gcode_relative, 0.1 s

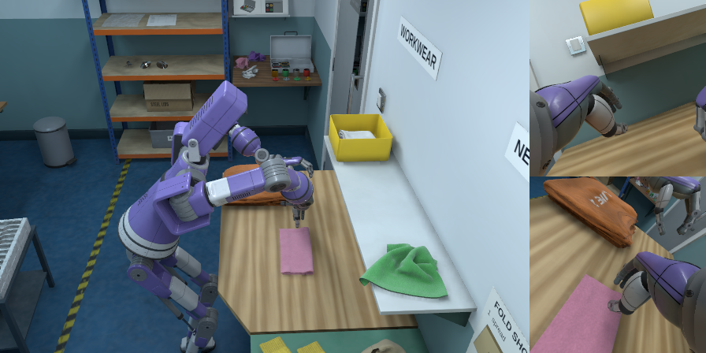R 487 79 861, 0 -7 -100, 5 100 -7, 34, tips 15 22 124, 21 71 125, 4 72 125, -12 72 121. L 545 261 963, 62 -37 -69, -74 0 -67, 30, tips 15 -24 124, 21 -69 125, 4 -69 125, -13 -70 122. Base. Camera 265 -1465 2141, 4 83 -56, 100 -5 1

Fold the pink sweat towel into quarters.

T1 G91 G1 X0.4 Y3.1 Z-4.8
T2 G91 G1 X0.4 Y1.4 Z1.4 A0.0 B0.0 C0.0 S29.8
